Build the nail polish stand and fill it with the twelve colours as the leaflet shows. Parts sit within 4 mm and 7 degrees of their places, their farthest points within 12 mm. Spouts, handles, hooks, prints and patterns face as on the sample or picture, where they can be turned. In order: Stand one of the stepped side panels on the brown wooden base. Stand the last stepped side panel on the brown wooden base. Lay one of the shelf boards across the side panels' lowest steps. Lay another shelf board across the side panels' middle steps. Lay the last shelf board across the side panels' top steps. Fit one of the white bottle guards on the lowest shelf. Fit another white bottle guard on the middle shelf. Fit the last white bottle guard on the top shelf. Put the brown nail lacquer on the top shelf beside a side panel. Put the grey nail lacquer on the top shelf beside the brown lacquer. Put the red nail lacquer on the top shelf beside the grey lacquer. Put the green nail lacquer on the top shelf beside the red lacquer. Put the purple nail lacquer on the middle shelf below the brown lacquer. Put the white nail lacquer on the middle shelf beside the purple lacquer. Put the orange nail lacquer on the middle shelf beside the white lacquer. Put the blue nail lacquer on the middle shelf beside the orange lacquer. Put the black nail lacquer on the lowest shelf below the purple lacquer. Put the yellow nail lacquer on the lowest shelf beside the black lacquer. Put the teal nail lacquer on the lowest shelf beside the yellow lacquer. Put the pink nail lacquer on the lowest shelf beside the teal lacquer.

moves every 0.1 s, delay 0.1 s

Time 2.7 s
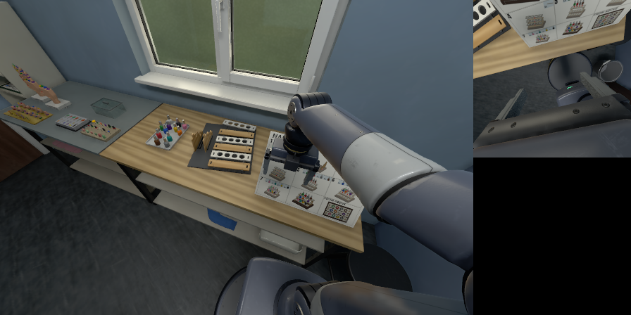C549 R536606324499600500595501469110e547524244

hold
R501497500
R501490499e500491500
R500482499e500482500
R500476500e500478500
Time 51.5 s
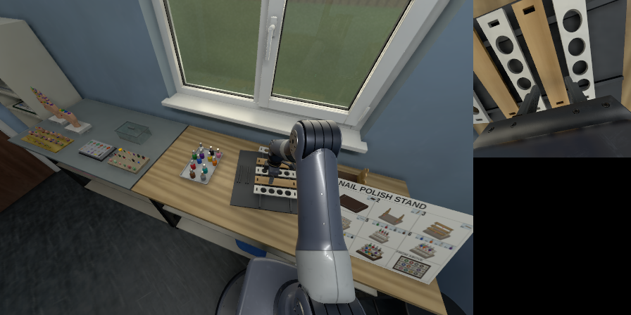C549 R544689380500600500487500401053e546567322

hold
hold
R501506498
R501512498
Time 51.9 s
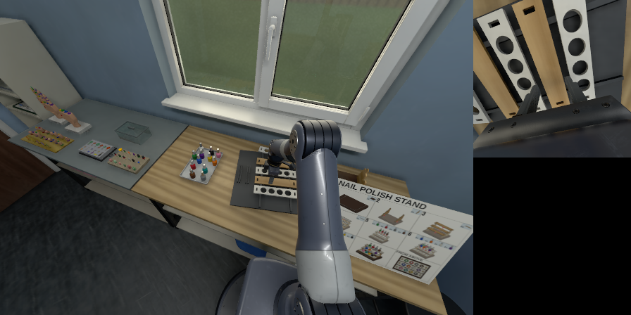C549 R544689380500600500486500401053e546568323

R501514499
R500513499
R500511499
R500509499
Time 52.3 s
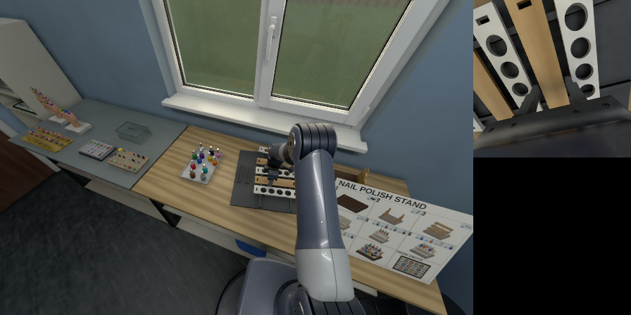C549 R544696380500600500486500401053e546572325

R501504499
hold
hold
R500499499500500500489
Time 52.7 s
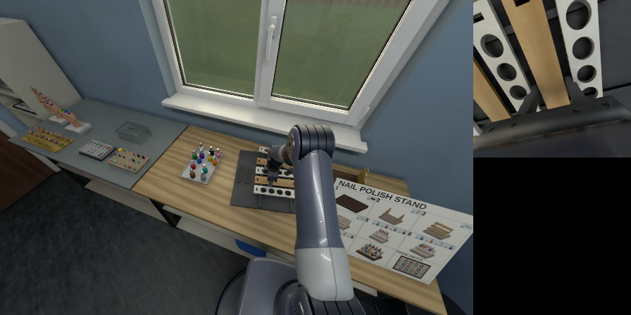C549 R544697380500600500486500401053e546573326

hold
hold
hold
R501494499
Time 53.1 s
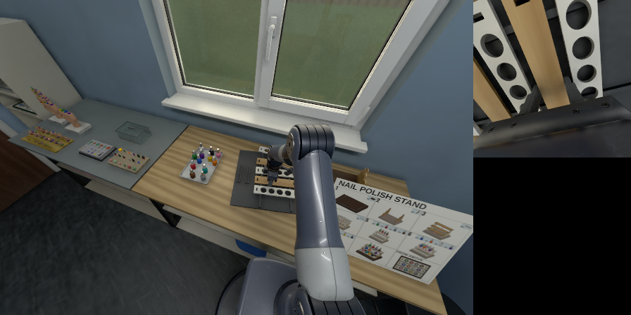C549 R544697380500600500486500401047e546573326

R501485499
R507476499
R517471498500501500500
R531472498500502500500
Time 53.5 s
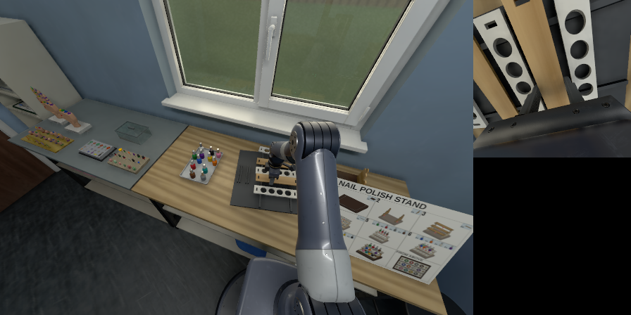C549 R546690380500600500486500401047e547569324

R542477498500503500500
R547483498500504500500
R549486499500504500500
R550488498500503500500
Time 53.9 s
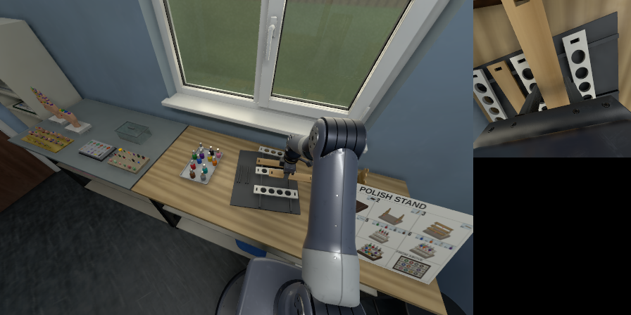C549 R567681380500600500481500402047e558563319

R551490498500503500500
R551491498500504499500
R551491498500504499500
R550490499500504500500
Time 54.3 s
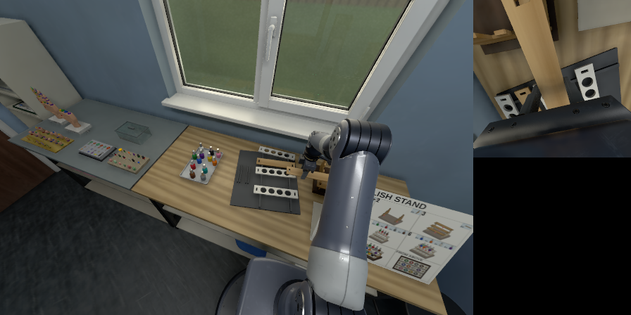C549 R589677380500600500475500403047e570564317

R550490499500504500500
R551491498500504500500
R551492498500503499500
R549493499501503499500
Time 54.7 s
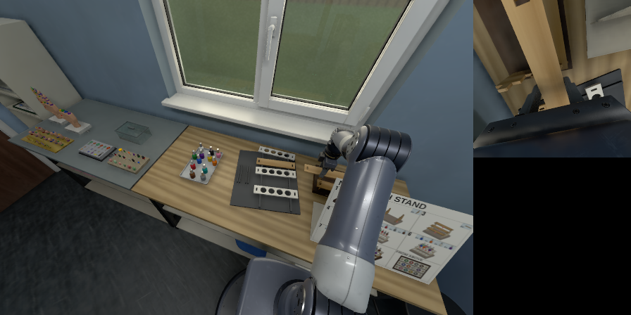C549 R609674380499600500471500404047e578567315

R546495498501503500500
R538498498500503500500
R526503499
R514505500500501499500
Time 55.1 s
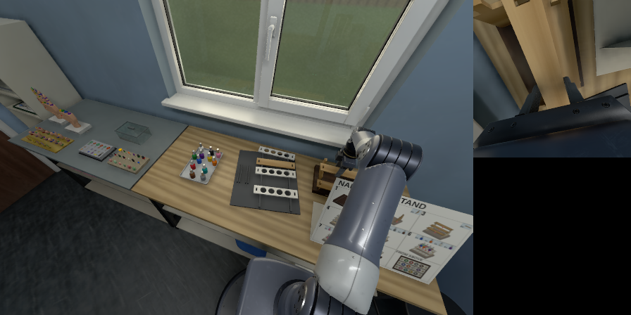C549 R627673380499600500467500406047e589575315

R505502499
hold
hold
R500499500
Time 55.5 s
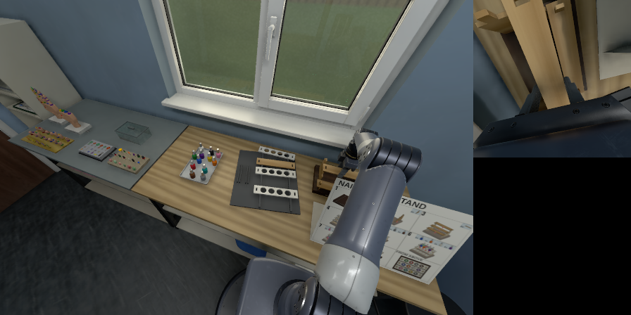C549 R629674379500600500466500406047e590576315

hold
hold
R499506499
R499512499
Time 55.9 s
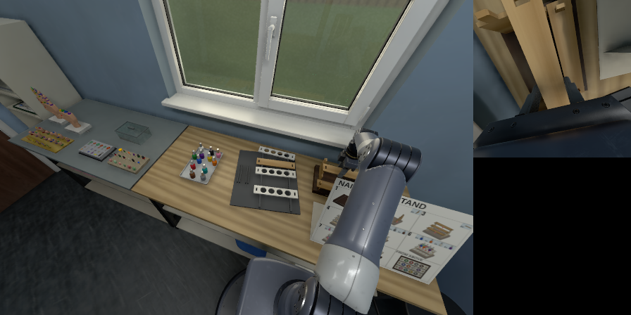C549 R629675380500600500466500406047e590577315

R500513499500501500500
R500510500
R500510499
R499510499
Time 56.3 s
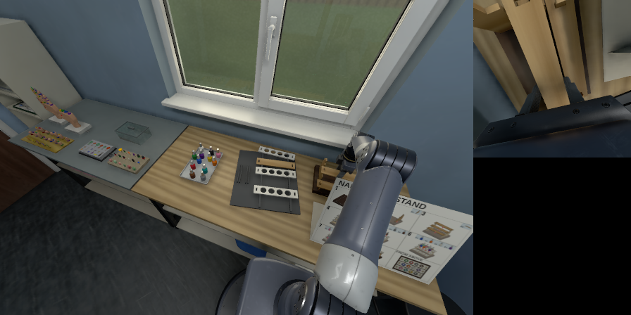C549 R629679380500600500465500406047e591579316

R500511499
R500509500
hold
R499501500
